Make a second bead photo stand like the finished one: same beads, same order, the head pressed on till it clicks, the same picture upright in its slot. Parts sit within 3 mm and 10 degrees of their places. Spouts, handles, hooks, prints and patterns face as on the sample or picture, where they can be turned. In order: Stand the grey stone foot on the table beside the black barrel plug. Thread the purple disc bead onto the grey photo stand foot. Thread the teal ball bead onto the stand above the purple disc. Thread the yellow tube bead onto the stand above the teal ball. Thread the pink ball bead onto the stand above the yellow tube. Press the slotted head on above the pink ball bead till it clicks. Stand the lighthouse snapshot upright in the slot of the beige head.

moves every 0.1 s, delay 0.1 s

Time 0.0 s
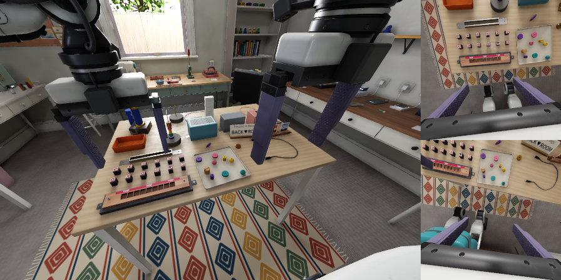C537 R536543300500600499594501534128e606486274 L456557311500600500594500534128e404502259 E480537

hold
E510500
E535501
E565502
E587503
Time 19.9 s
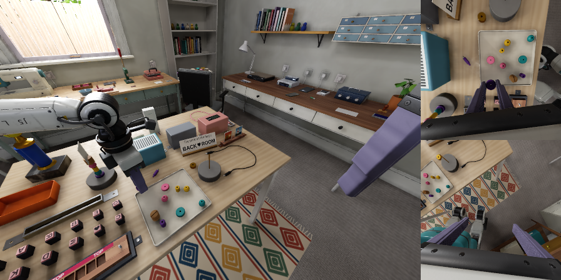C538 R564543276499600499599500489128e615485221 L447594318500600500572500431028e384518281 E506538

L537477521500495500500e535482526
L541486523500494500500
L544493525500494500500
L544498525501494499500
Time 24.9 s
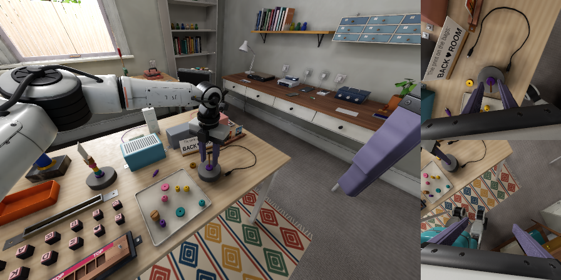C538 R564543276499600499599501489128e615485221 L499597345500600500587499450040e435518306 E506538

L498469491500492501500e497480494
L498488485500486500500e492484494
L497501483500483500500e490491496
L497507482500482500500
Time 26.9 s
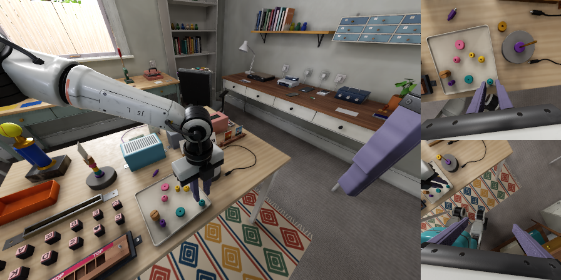C538 R564543276499600499599501489128e615485221 L493607311500600500580500561027e426509301 E506538

L500507498
hold
hold
L500500501
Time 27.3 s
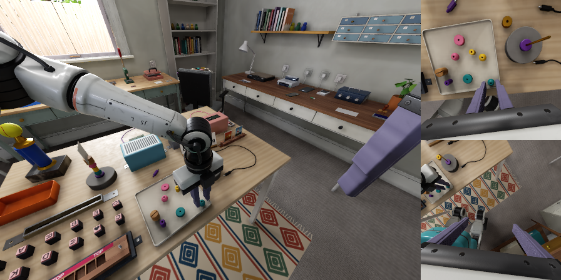C538 R564543276499600499599501489128e615485221 L493610311500600500579500561027e426509302 E506538

hold
L500503501
L500506501
L501508501
L501508500
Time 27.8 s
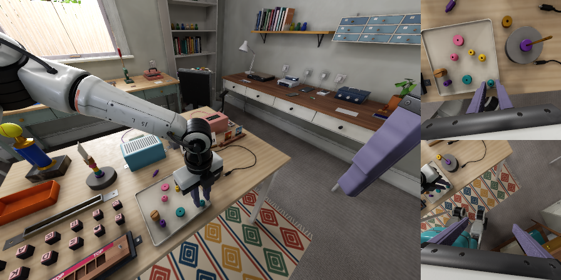C538 R564543276499600499599501489128e615485221 L493612311500600500579500561027e427510302 E506538

L500508500
L499507500
L500504500
hold
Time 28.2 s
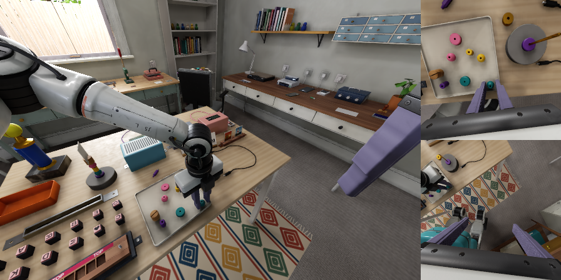C538 R564543276499600499599501489128e615485221 L493615311500600500579500561027e428512303 E506538

L500500500500499500500
L500500500500499500473
hold
hold
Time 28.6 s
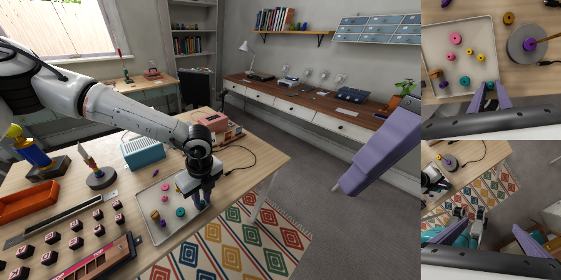C538 R564543276499600499599501489128e615485221 L493615311500600500579500562027e428512303 E506538

hold
hold
hold
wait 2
L500494500
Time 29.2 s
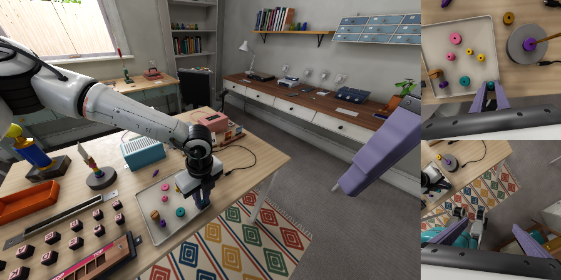C538 R564543276499600499599501489128e615485221 L493615311500600500579500562020e428512303 E506538

L500486500
L499472500
L500461501
L501453505e493479489
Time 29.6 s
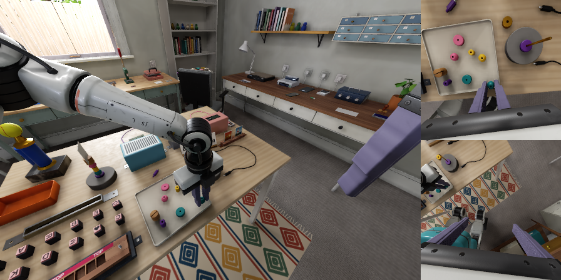C538 R564543276499600499599501489128e615485221 L493606311500600501579500562020e425507300 E506538

L501451512e496481489
L503458526e502490495
L504469539e508499501
L505484548e515506507
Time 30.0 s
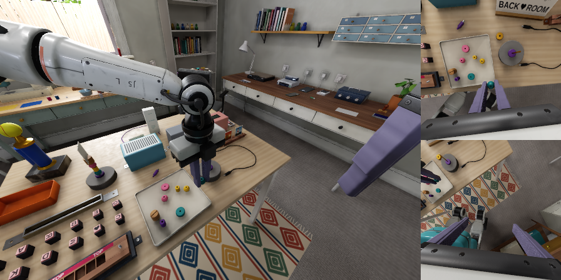C538 R564543276499600499599501489128e615485222 L494588317500600500579500562020e424502298 E506538

L505495552e521512510
L505501550e523514510
L504505544501501500500
L503506531
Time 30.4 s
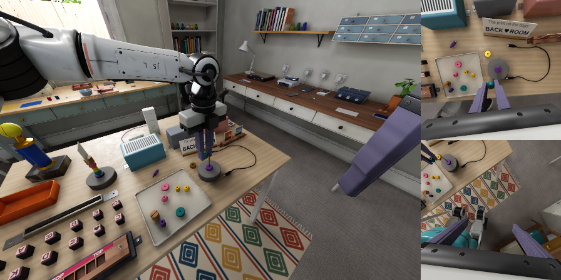C538 R564543276499600499599500489128e615485221 L496584341500600499579501562020e434508302 E506538

L502506519
L501504509
hold
hold
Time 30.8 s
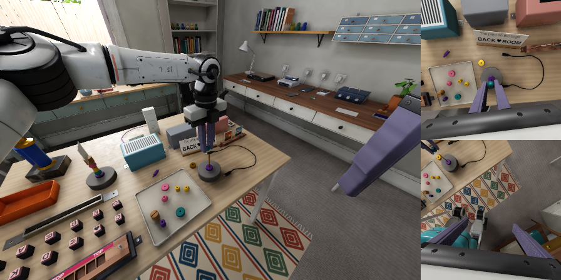C538 R564543276499600499599501489128e615485221 L497586348500600500579500561020e437511303 E506538

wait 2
L501500499
L502500498
L503500497
L504501496
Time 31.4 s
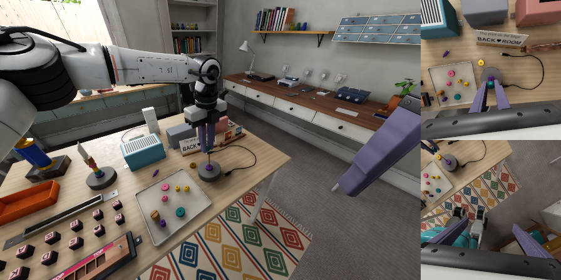C538 R564543276499600499599501489128e615485221 L498586347500600500579500561020e437510303 E506538

L504501496500499500500
L503501496
L502502497
L501504498
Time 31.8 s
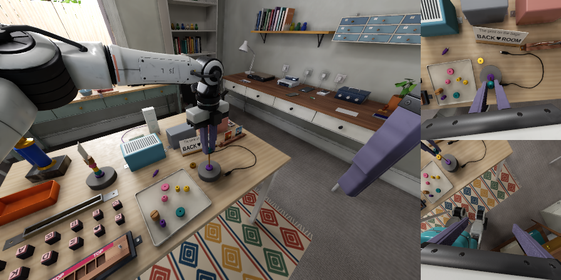C538 R564543276499600499599501489128e615485221 L499587346500600500579500562020e438510303 E506538

L500505499
L500505500
L500504500
L500504500
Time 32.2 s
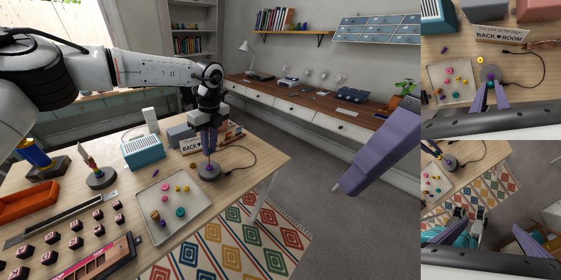C538 R564543276499600499599501489128e615485221 L499589345500600500579500562020e438511303 E506538

hold
hold
hold
L500505500
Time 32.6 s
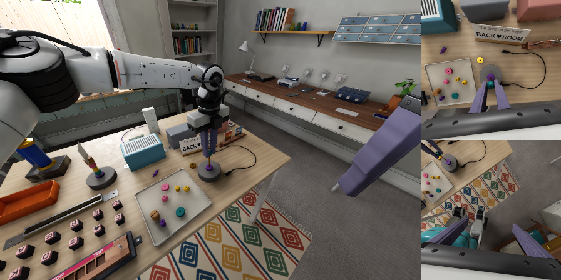C538 R564543276499600499599501489128e615485221 L499590345500600500579500562020e438511304 E506538

L500511500
L500520500
L500527500
L500529500
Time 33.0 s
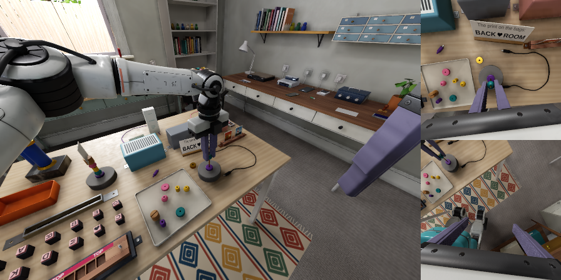C538 R564543276499600499599501489128e615485221 L499598345500600500579500562020e438515305 E506538

L500526500
L500518500
L500510500500500500512
L500504500
